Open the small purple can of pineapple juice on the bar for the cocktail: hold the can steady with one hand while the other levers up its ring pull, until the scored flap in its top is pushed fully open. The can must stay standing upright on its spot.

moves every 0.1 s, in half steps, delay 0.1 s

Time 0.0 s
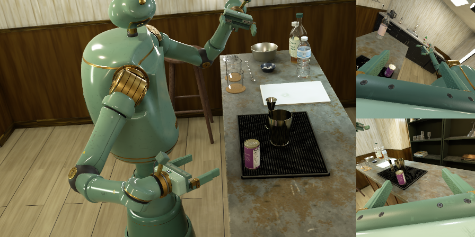C530 R495684499579507561561490422110e403701515 L537637645497506400407463501110e502693721

hold
R507500511 L500504497
R515502526499498502496 L498510493501500498500
R528504547498494506500 L497516487
R540506565497492510496 L499522483501498496500
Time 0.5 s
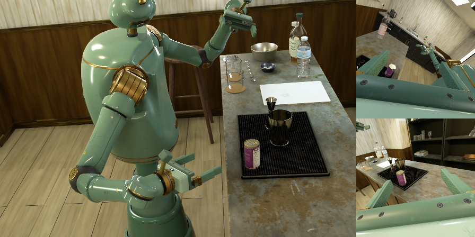C530 R499685504578509562563491423106e404702515 L537639643497507400407464500110e502694721

R550508581495492512500 L498528477501498496500
R555510587494492513496 L498534475502498494496
R556510589494494516500 L499538470502496494500
R556512589492496519496 L497542466502496494495
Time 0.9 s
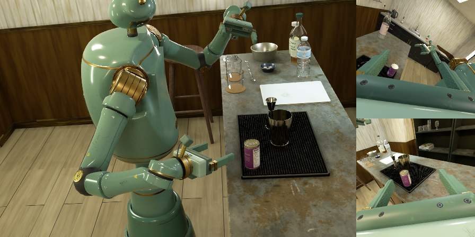C530 R510687522573519566568495427098e409702513 L537646638500508400405468498106e500698719

R556514589490496521500 L495544465504498493500
R558514590488498524495 L497546463504498493500
R556514589487500528500 L497548463504496493500
R556514586484502531496 L498548465501496493497
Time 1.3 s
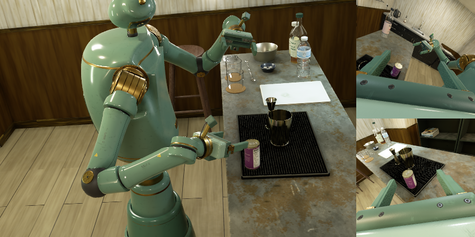C530 R523690541567536565570501428089e419696504 L536656630502510401404473495105e497703717

R553516581483504533500e592428437 L497546466502496491500e483528480
R546514570481506531496 L497546466504496493500
R536512554483508527500 L496542468502498494500
R526510537485508524500e578424472 L498536472502498494500
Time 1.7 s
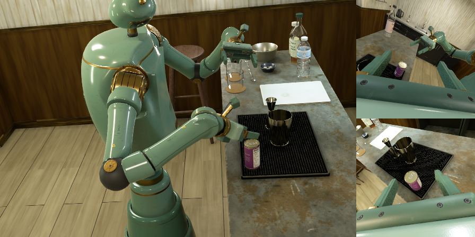C530 R533693556558558558567508426081e439678492 L536665623505512401403478492102e493708713

R519508527488508521500e572470495 L496530476
R521508525488510524497e579510511 L498532475501498496497
R522510529485512527500e596526526 L497540469502496494500
R523510532483512530497e604520532 L497544466504496493500
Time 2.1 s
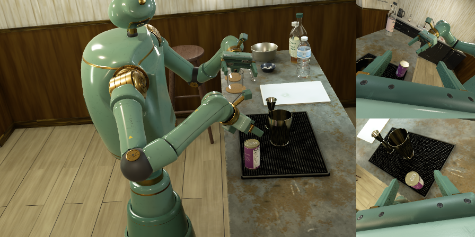C530 R537696563550572548560512421078e456677493 L536673617508513401402482490099e490712710

R520508530483512533500 L495546465504496493500
R517506527483512533497 L497546466504496493497
R513506522483514530500 L497546466504496493500
R511508517483514530497 L497544463502498494500
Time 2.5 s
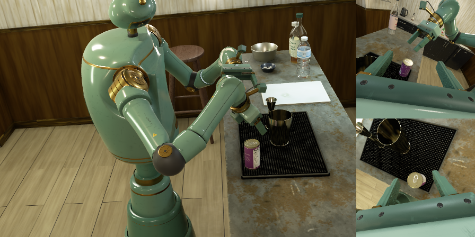C530 R541698568536586536551514415072e472678499 L535681610510514402402487488096e488715707

R508506515484514531500 L497546463502498494500
R505506512484514531500 L497546463504496493497
R504504511484516531500 L495546465504496493500
R502504510484516531495 L495546465504496493500
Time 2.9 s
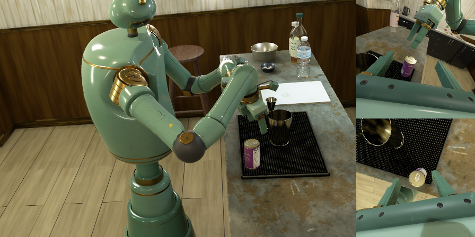C530 R543699571519596523538514409069e486674507 L535691602513516402401492485093e485718703

R501504508486516530500 L498546465502496494500
R499502504487516531500 L498546465502496494497e479514472
R497502503487516531500 L497546466502498494500e479514472
R497502503487516531496e532464530 L499546467502498494500
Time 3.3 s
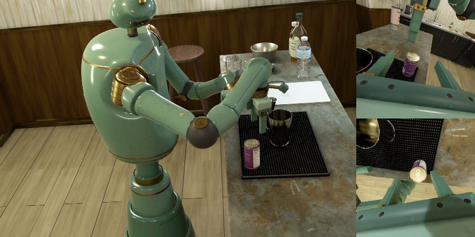C530 R543700572495599511522511403064e498666516 L535702594517517403402498483090e480722697

R496502502487516531500 L500548469501498496500
R497498500488516529500 L502546470
R496500499490516531500e525466529 L502542473
R494498498490516531496 L504536477
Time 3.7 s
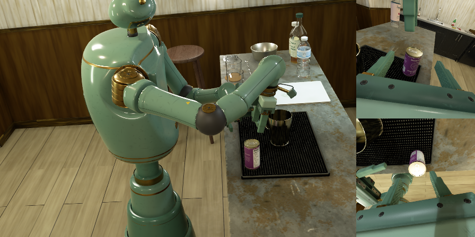C530 R542701573473596504509506401060e504659522 L535712587518517403402500482090e478724692

R494498498490516528500 L503532481
R494498500491514524500e515478526 L502526486
R494498500495510519500 L500520487501500498500
R497498500497506510500 L499512492
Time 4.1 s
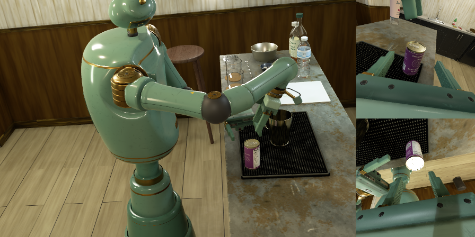C530 R541700572457590501498501400056e507654527 L536718583518517403402500482090e477723689

R498500499 L500508497
hold
R500498500500500500500
hold
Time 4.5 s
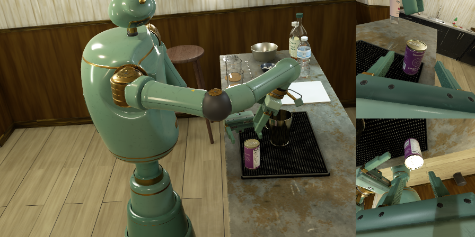C530 R541701572455589501497500400056e508654528 L536719583518517403402500482090e477723689

hold
hold
R494512500500500500489 L503502484
R492526501500500500472 L507504467
R490540499 L512508448
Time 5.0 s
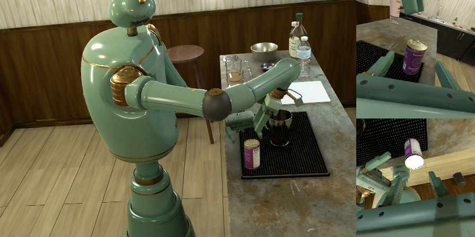C530 R540702573455589501497500400032e508656527 L536720581518517403402500482090e478723686

R488544498500500500491 L513510441
R489542501 L509510445
R490532502 L506508458
R495518503 L504504477
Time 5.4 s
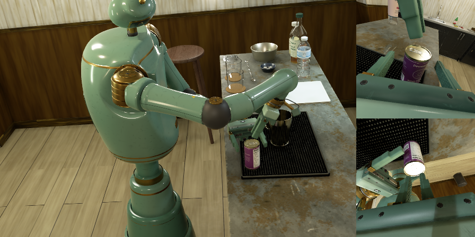C530 R539711572455589501497500400019e506662526 L539722569517517403402500482090e481721676

hold
hold
L499498502500500500460
L500500500500500500460
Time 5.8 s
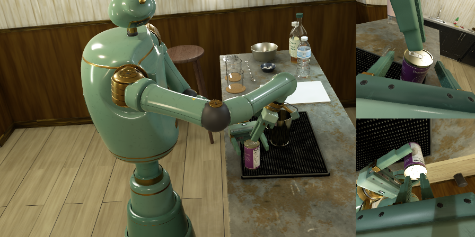C530 R538712573455589501497500400019e506662526 L539722568518517403402500482090e481720675

L500500500500500500460
L500498500500500500460
L499498502500500500490
L499498502500498500490
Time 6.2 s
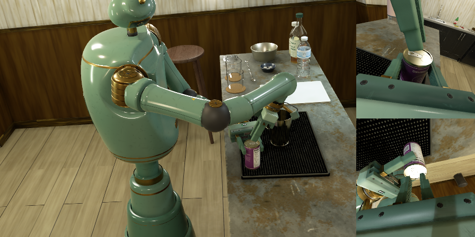C530 R538712573455589501497500400019e506662526 L539722567518518403402500482052e481720675

L497498500500500500490
hold
L500498500
hold
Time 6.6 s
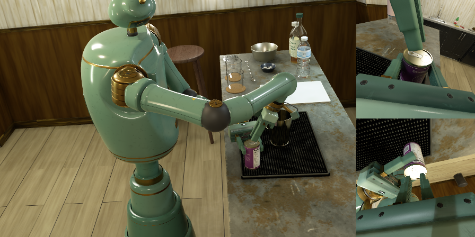C530 R538712573455589501497500400019e506662526 L539722568518518403402500482052e481720675

hold
hold
hold
hold
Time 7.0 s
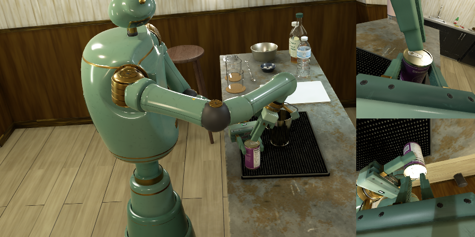C530 R538712573455589501497500400019e506662526 L539722568518518403402500482052e481720675

hold
L497498500
hold
hold
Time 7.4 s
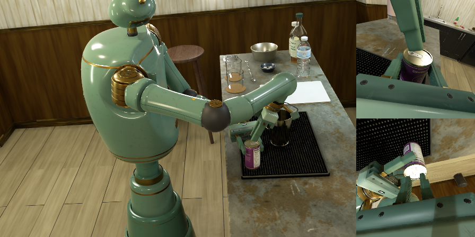C530 R538712573455589501497500400019e506662526 L539722567518518403402500482052e481720675

hold
R497508500 L499500502
R497516500500498500500 L499502502
R497516500
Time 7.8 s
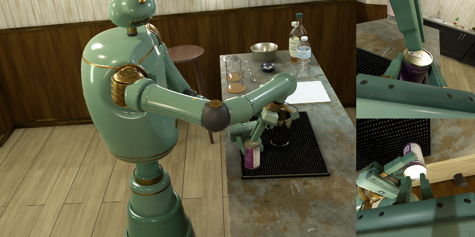C530 R538714573455589501497500400019e506663526 L539722568518517403402500482052e481720675

R498512499
R500512500 L500502500
R500510500500500500496
R502506501
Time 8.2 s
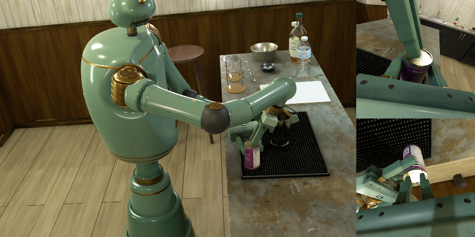C530 R538716572455589501498500400019e506664527 L539722568518517403402501482052e481720675

R504506501 L500502500
hold
hold
hold
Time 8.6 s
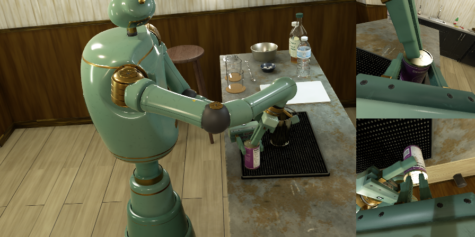C530 R538716573454589501498500400015e506664527 L539722568518517403402500482052e481720675

R503504500498500499485
hold
R501504498
hold
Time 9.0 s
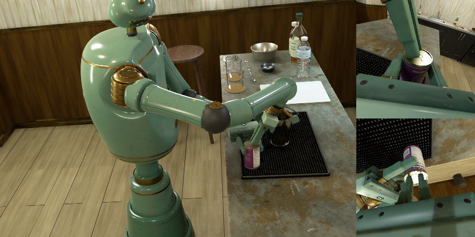C530 R538716573454589501498500400013e507664527 L539722568518517403402500482052e481720675

R501500498
R500494500
R498490499
R497488500
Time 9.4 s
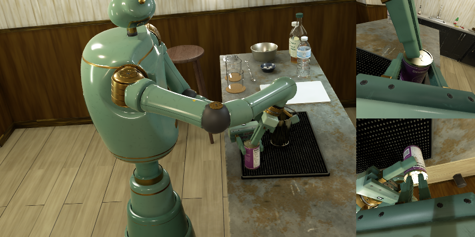C530 R538716573455589501498500400013e506664527 L539722568518517403402500482052e481720675

R497490500500500500510
R500494500500500500504
R500500500
R502508501
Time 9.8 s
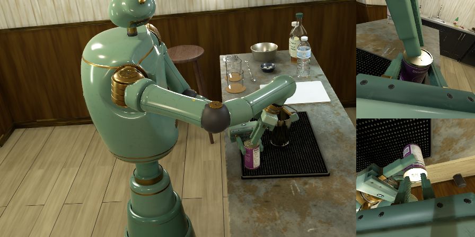C530 R538715572455589501498500400017e506663527 L539722568518517403402500482052e481720675

R503510500
hold
hold
R500502500500500500483
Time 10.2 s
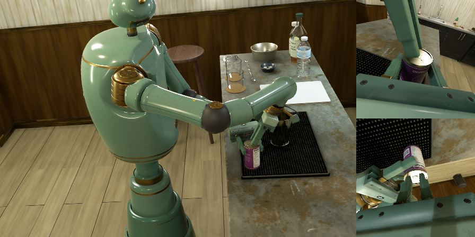C530 R538716573455589501498500400017e506664527 L539722568518517403402500482052e481720675

hold
hold
hold
R500500500
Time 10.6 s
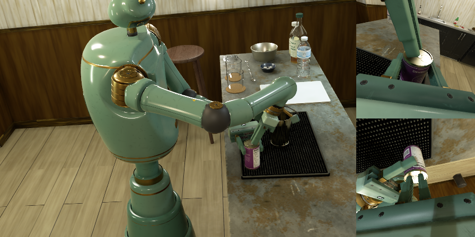C530 R538716573455589501498500400013e506664527 L539722568518517403402500482052e481720675

R498496499 L500506500
R498492499500500497500 L500508500
R497490500 L500510500
R497490500500500497500 L500512500
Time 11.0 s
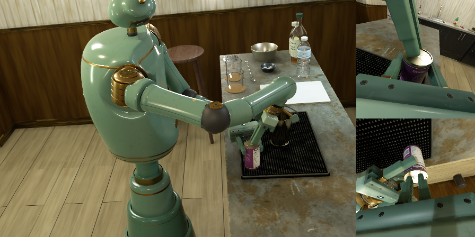C530 R538716573456590501498500400013e506664526 L539722568518517403402501482052e481720675

R497488500500500497500
R497488500501500496500 L502514501502498501500
R499486502
R500486500500500497500 L502516501
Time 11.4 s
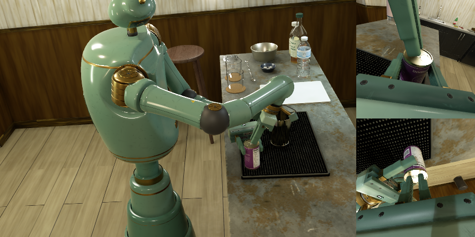C530 R538716573459591501498500400013e505664525 L539722568518516403402501482052e481721675

R500488500500500497500
R500488500501500496500
hold
L500516500
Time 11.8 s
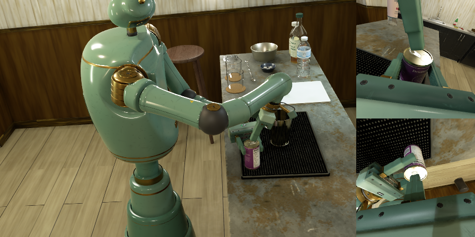C530 R538714573462592501498500400000e505664524 L539722568518516403402500482052e481721675

hold
hold
L501500498500500500500
hold
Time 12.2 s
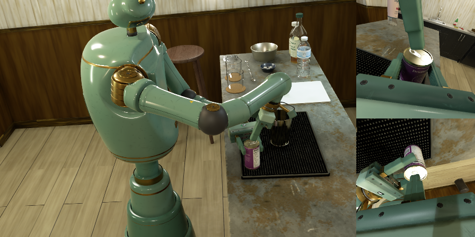C530 R538714573462592501498500400000e505664524 L539722568518516403402500482052e481721675

hold
R500498500
hold
R503500500500500497500
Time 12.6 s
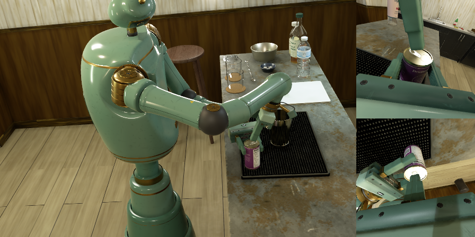C530 R538714573461592501498500400000e505664524 L539722567518516403402500482052e481721675

R511500499501500493500
R520500498500500487500
R525502498500500482500
R527506499500500479500
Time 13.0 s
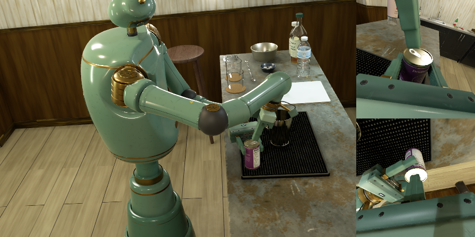C530 R541714572468595501498500400000e504664523 L539722567518516403402500482052e481721675

R521510500500500482500
R513512500499500486500
R506512500
R500510500
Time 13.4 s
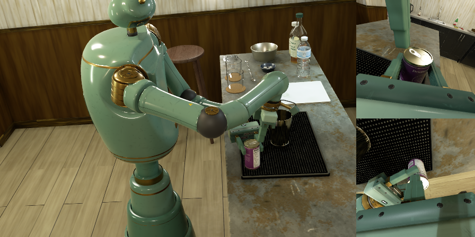C530 R545716572479598500498500400000e503666522 L539722567518516403402500482052e481721675

R497506500
R496502499
hold
hold
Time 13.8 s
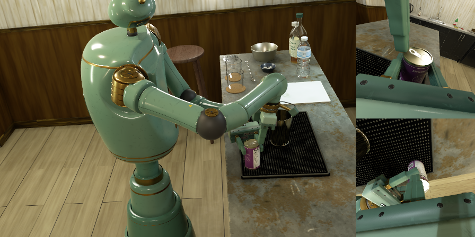C530 R544717572479598500498500400000e503666522 L539722567518516403402500482052e481721675

hold
R499500502
R496500502 L501502498
R494498500 L503504500
R494496500
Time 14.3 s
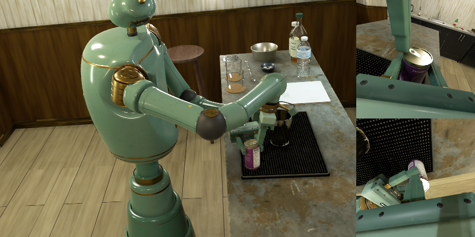C530 R544717572480598500498500400000e503666522 L539722567518516403402500482052e481721675

hold
hold
L506506500
R494496500
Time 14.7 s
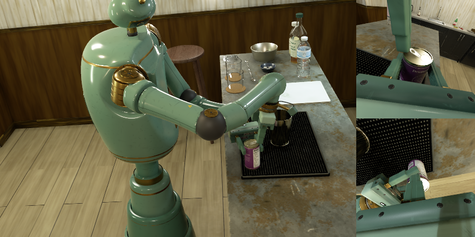C530 R544717572480598500498500400000e502666522 L539722567517516403402500482052e481721675

R493496499 L507508501
R492496501 L508510499
R492496501
hold
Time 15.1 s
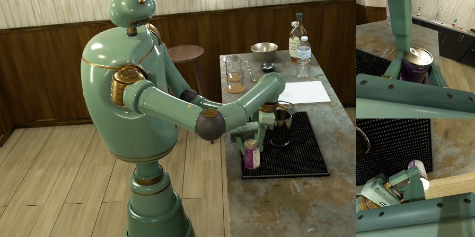C530 R544717572481598500498500400000e502666521 L539722567517515403401501483052e481720675

hold
R492494501 L510510501
L510512501
R490492502 L513512500
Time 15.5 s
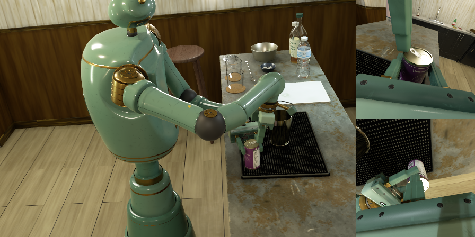C530 R543716572481598500498500400000e502666521 L539722567517515403401501483052e481720675

R490492502 L513514500
hold
hold
R501500498
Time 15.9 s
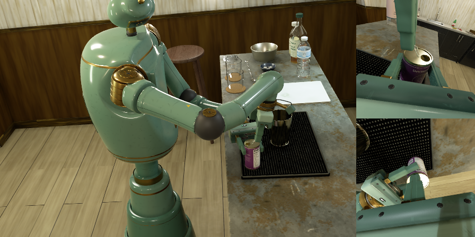C530 R542715573480598500498500400000e502666521 L539722567517515403401500483052e481720674

hold
hold
hold
R504502498
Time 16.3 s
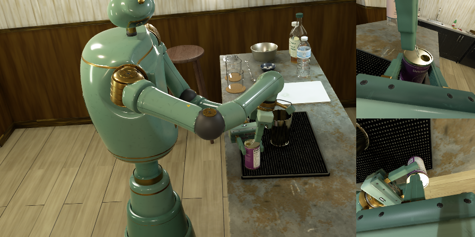C530 R542715573480598500498500400000e502666521 L539722567517515403401500483052e481720674

hold
hold
hold
R501498498 L507512501
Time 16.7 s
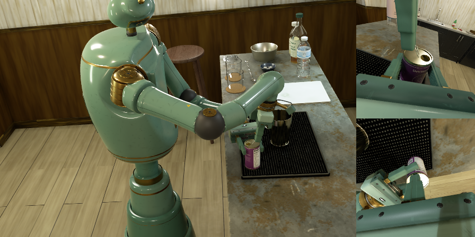C530 R542715572480598500498500400000e502666521 L539722567517515403401499483052e481720674

R498496499 L506510502
R494496500 L504510501
R492496501 L503508503
R492498501
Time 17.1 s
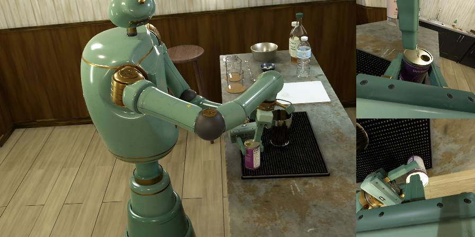C530 R541714573480598500498500400000e502666520 L539722567517515403402500483052e481721675

R494498500
R496498499
hold
R498500499
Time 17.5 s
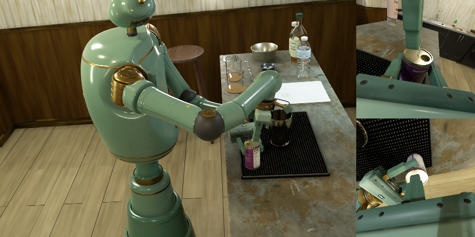C530 R540714572480598500498500400000e501665520 L539722567517515403402500482052e481721675

hold
hold
R499500502
R496500502 L504508501
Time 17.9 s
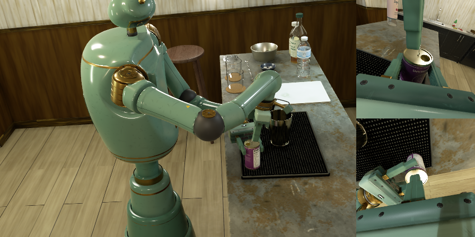C530 R540714572480598500498500400000e501666519 L539722567517515403402500482052e481721675

hold
hold
R503500500 L503506500504498501500
R508498499 L502504501506498502538
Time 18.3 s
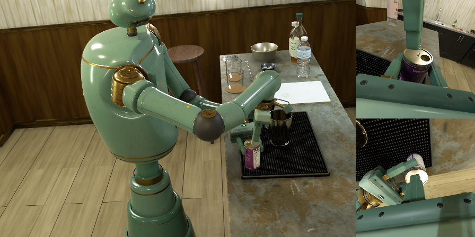C530 R540714572480598500498500400000e501666520 L539722567518515403402500482052e481721675

R513492500 L500502500
R513486500500500500518 L500498503
R510476501 L495494519
R508462499500500500540 L491492539
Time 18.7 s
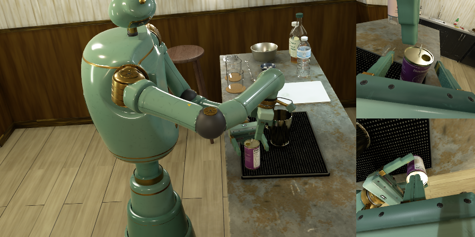C530 R542712572479598501498500400014e502664520 L539722568518517403402500482090e481721675

R510442501500500500528 L487486565
R514426502500500500532 L484478581
R514420502 L483464585
R513422500500500500513 L484452578e490500565
